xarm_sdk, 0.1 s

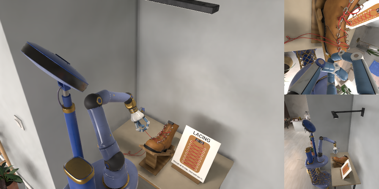R 403 59 1075, 1 -57 -82, -33 -78 53, 13, tips 0 27 99, 8 3 133, -8 2 134. Base. Camera -517 -618 2174, 65 50 -57, 62 -79 2
arm.set_servo_cartesian([402.8, 58.6, 1075.4, 147.2, -11.3, -15.7])
arm.set_gripper_position(78)
arm.move_thumb(0.0, 27.1, 98.6)
arm.move_index(7.7, 3.3, 133.2)
arm.move_middle(-7.8, 1.9, 133.6)
base.move(0.0, 0.0, 0.0)

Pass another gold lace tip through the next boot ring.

arm.set_servo_cartesian([393.7, 78.1, 1107.2, 157.5, -4.4, -8.1])
arm.set_gripper_position(0)
arm.move_thumb(0.0, 26.5, 98.0)
arm.move_index(2.4, 2.0, 129.7)
arm.move_middle(-4.2, 1.9, 131.8)
base.move(0.0, -0.1, 0.0)
